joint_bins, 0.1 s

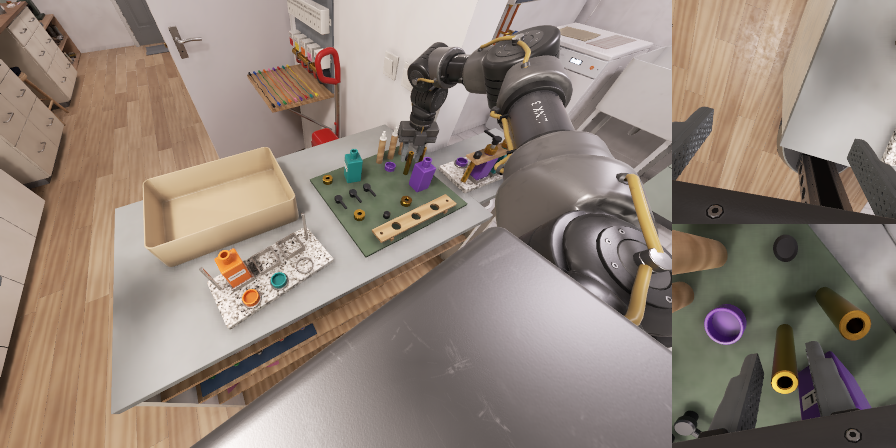R joints 102 54 -130 55 -67 23 -51, 533 -630 81, 0 0 -100, -58 -81 0, 36. L joints 132 39 -131 100 -72 28 144, 523 357 268, 0 0 -100, 0 -100 0, 110. Torso joints 796. Base. Head -34 53. Camera 112 -41 604, 50 -34 -80, -56 -83 0

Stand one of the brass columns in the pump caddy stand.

128 128 128 128 128 128 128 5 128 128 128 128 128 128 128 255 128 128 128 128 128 128
